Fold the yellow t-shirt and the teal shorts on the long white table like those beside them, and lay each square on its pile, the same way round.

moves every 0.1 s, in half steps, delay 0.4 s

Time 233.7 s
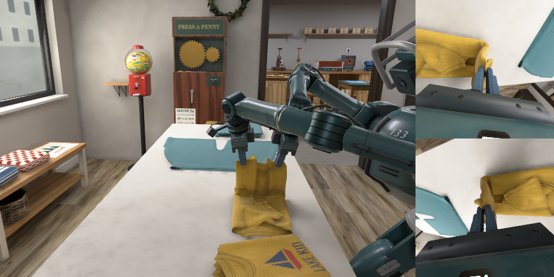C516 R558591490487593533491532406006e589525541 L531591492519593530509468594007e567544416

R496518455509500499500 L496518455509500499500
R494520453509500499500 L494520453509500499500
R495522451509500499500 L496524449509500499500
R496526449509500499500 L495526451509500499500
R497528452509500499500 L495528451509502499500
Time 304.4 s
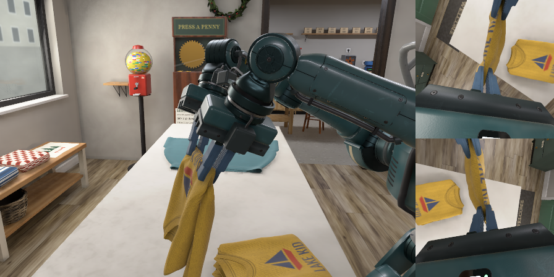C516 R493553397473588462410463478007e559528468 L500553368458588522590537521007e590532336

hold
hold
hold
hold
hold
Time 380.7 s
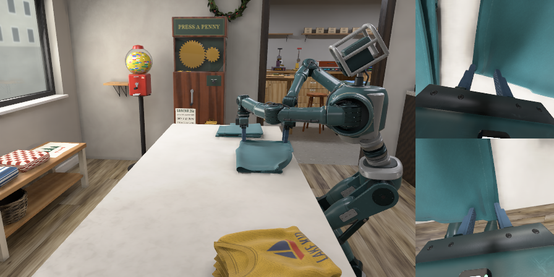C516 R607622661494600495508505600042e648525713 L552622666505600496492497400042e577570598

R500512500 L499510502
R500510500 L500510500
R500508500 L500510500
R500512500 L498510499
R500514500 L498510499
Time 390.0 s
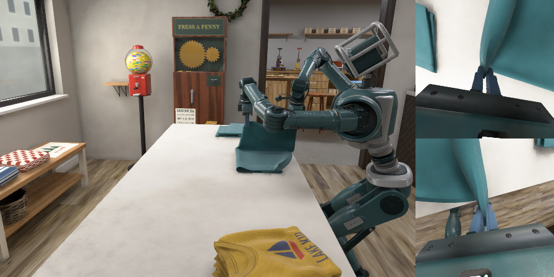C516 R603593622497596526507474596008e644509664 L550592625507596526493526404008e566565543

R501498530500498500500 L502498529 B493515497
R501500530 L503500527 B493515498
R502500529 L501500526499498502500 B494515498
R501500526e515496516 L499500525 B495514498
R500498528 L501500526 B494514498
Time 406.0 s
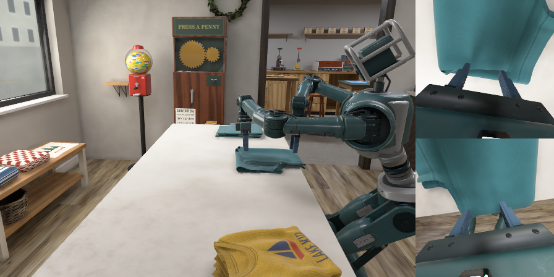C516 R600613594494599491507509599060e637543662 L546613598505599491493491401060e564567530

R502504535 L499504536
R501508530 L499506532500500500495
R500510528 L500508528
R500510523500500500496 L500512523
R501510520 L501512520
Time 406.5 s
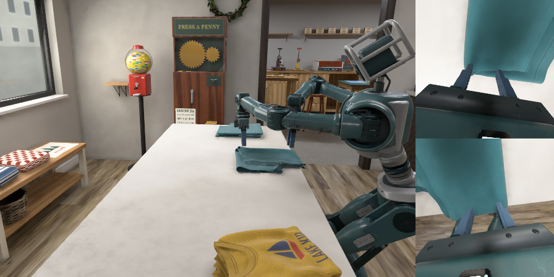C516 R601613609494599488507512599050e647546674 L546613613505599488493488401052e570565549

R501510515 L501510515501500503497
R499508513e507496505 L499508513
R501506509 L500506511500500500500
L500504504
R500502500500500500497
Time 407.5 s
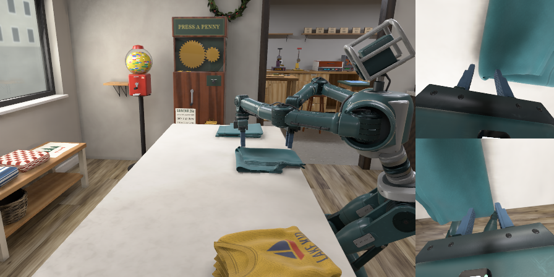C516 R601616617494599488507512599043e653548679 L546616621505599488493488401044e577565560

R500508500 L500510500
R500518500 L500518500
R500524500 L500524500
R500524500 L500524500
R500522500 L500522500
R500518500 L500518500
R500514500 L500514500
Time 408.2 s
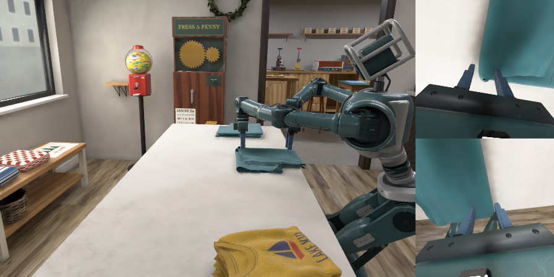C516 R601618617494599488507512599043e653549679 L546618621504599488493488401044e577566560

R500512500 L499512502
R500510500 L499512502
R500508500 L500510500
R500506500
hold
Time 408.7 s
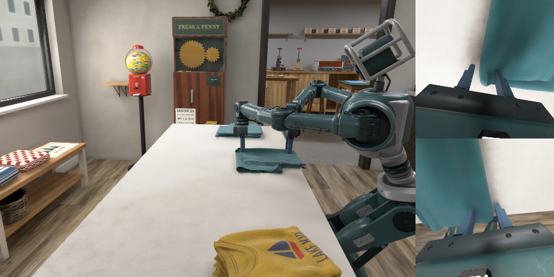C516 R601624617494599488507512599043e652551679 L546624621504599488493488401044e577569560

hold
R501504498500500500496 L499504497500500500495
R500504496498500499491 L500504496498500499490
R500504494 L500504496497500501500
R500504496498500499495 L500506496497500501495
R500504496 L498506495498500499500
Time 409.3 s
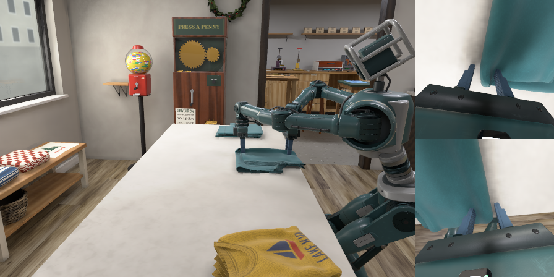C516 R601625617494599488507512599043e652552679 L546625621504599488493488401044e577569561

R500506496501500498494 L500506496501500498494
R500504494 L500504494
R500504494501500498494 L498506493500500500495
R500506494 L498506493
R500506494500500500494 L498506493500500500494
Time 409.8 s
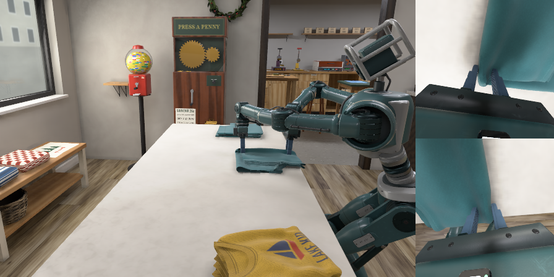C516 R601625616493599486507514599030e651553679 L546625620504599486493486401030e577569560

R500506494 L497506492
R500508496501500498493 L497506492500500500492
R500506494501500498493 L497506492500498500492
R502508494501500498495 L497506490498498499495
R502508494499498497495
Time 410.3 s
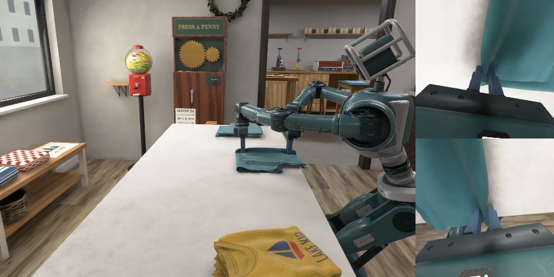C516 R601624614493599486507514599015e650552678 L546624618504599486493486401016e576569558

L498508495500500500500
R503508499501500498500
hold
hold
R501500496499500497500 L497500497498500499500
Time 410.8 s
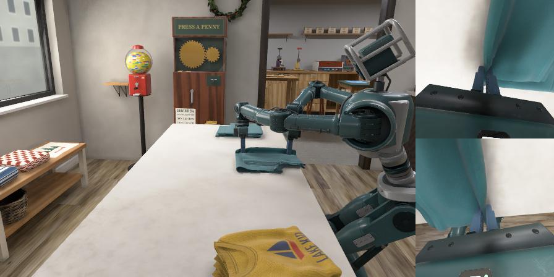C516 R601624613493599487507514599008e649552678 L546624617504599486493486401007e575569557

R501492496 L498492495
R501486496498498499500 L498488495
R501480496498498499500 L498482495497500501500
R501474496498500499500 L498476495
R500472496498500499500 L498470495497498501500
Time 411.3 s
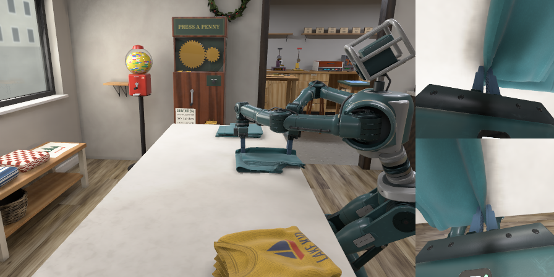C516 R601624613493599487507514599008e649552678 L546624617504599486493486401007e574569556

R498468493 L496466494497498501500
R498464493498500499500 L498464493
R499460491 L497460490
R497454490502500501500 L495454490
R497448486504500500500 L497448486503500499500
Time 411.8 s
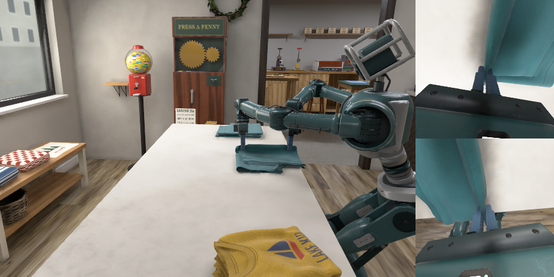C516 R601618612494599485507516599008e650550678 L545618615504599484494484401007e574566556

R498444484504500500500e493460480 L496442483504500500500
R496440481504500500500 L495438481506500500500
R495434479506500500500 L495434481506500500500e492452471
R495432479507500498500 L493432478507500498500e494444470
R495432481509500499500 L493430480507500498500e500448472
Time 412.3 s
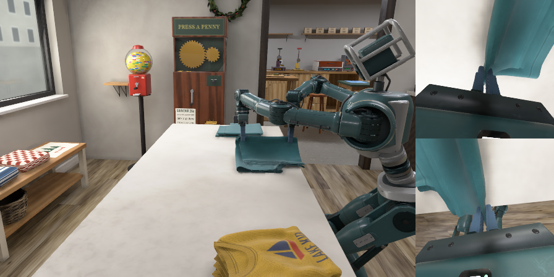C516 R600606609494599485507515599008e650544676 L545607613504599484494484401007e573560553

R494432483511498500500 L493428480509498499500e500452472
R495428481513498501500 L493426480511498500500e501456470
R493426480513498499500 L493426480513500499500
R491428484515498499500 L492428482515498499500
R490432488515500499500 L489430483515498499500
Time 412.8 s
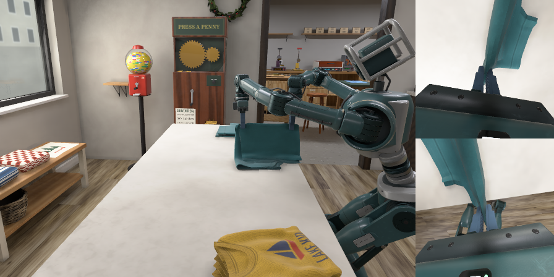C516 R599590604494599490507511599008e647533668 L543591608505599490494490401007e571549546

R488436491515498499500 L489434485515498499500
R484440502517490500500 L485440488516490502500
R479444516518482503500 L478446490516480502500
R471448530518478503500e506474472 L473448492519478501500
R465454542519476501500e515466472 L471452493519478501500
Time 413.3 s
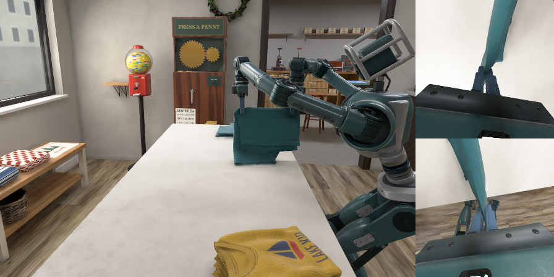C516 R596569599495600503505497600008e644522656 L541569602506600503495503400006e571539538

R461464547521476502500e519464473 L468462494518476503500
R459474551520476503500e513476482 L466474500518474503500
R456484554518474505500e505496498 L466486504518474505500
R453492557513472505500e498508510 L465492508515474506500
R447496561512472507500 L465496512512472507500
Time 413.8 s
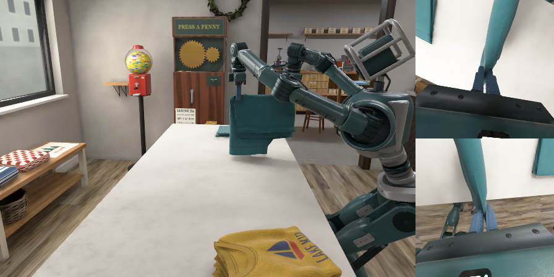C516 R589554605493598518489481598008e645514647 L535554600503598520511519402006e572534534

R445496565512472507500 L464498516510472506500
R443496566512472507500 L465498519510472506500
R443496566512472507500 L467498519513474505500
R443498566510474506500 L469498520513474505500
R443498564510474506500 L472498522512474507500
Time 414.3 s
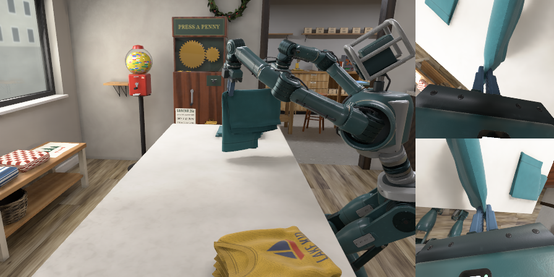C516 R578550618484595529469468590008e646513647 L526550601494594532530533411006e571533531

R449498560510474506500 L477498521510474508500
R453496555510476508500 L479498520508476507500
R454498553507478509500 L483498521508478507500
R455500551505478508500 L483498521508480507500
R455498549506478507500 L485500522506480507500
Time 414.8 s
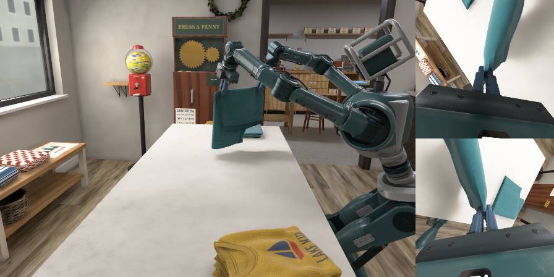C516 R562550638471590533449456574008e644518651 L516550607478589539551545427006e571534533

R459498546506480507500 L487500523506480507500
R462498543506482507500 L489498524506480507500
R465498542505482508500 L490498522506482507500
R466498538505482508500 L492500521504484506500
R469498537504484506500 L491500518504484506500
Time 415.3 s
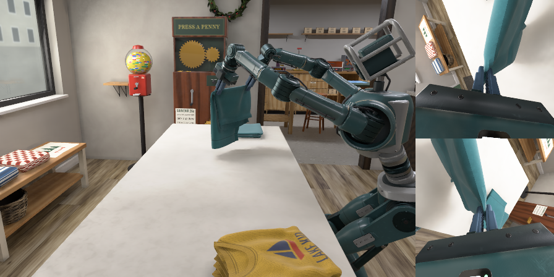C516 R549550653458585531438448559007e642523655 L512550612465585539562552441006e572534536

R469500531505486504500 L495500519504486506500
R471500530504486506500 L495498519504486506500
R474500529504488506500 L495500518505486504500
R480498524503490503500 L496500516503488503500
R487498512503494503500
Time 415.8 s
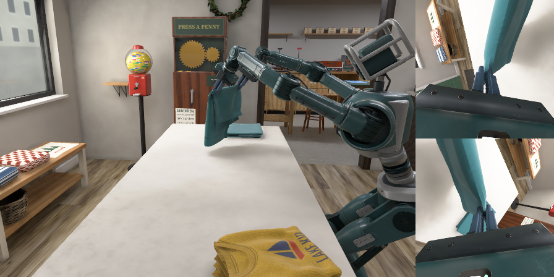C516 R540550665449582527432442546007e639528656 L509550618454581536567558454006e574534542

hold
L500498500502500501500
R500498500500498500500 L502498501
hold
R501500498
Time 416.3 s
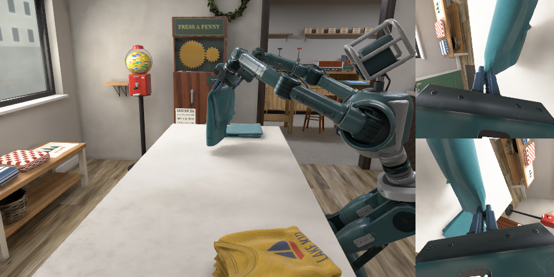C516 R534551671444579524430439537007e635531653 L508551623448579533570561463006e576534547

hold
hold
hold
hold
hold
